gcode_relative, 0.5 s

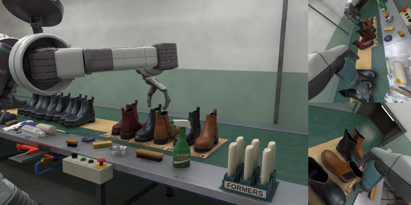R 762 -142 973, -16 1 -99, 42 -90 -8, 74, tips 21 11 154, 30 106 155, 6 105 155. L 429 555 1108, 21 18 -96, -67 74 -1, 119, tips 21 14 152, 30 -130 154, 6 -130 154. Base. Camera -403 -1236 1253, 71 68 -16, 69 -72 1

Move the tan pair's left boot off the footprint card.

T1 G91 G1 X28.5 Y-22.9 Z4.4 A-1.1 B1.2 C-11.6 S72.8
T1 M100 (thumb) -0.1 -3.5 0.0
T1 M100 (index) 0.0 2.1 -0.1
T1 M100 (middle) 0.0 0.0 -0.1
